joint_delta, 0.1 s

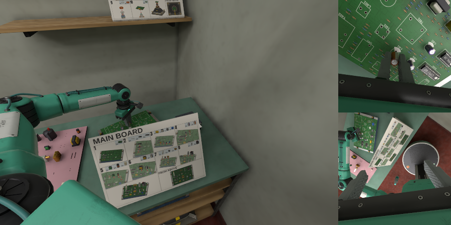R joints 146 5 -94 61 -38 103 -111, 459 76 1499, 8 18 -98, -4 -98 -19, 110. L joints 67 69 -81 87 82 -77 -69, 569 526 844, 0 0 -100, -100 -6 0, 14. Torso joints 642. Base. Camera 131 41 1442, 68 35 -65, 45 -89 0

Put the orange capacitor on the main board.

L497498499498499503500493 B500500500
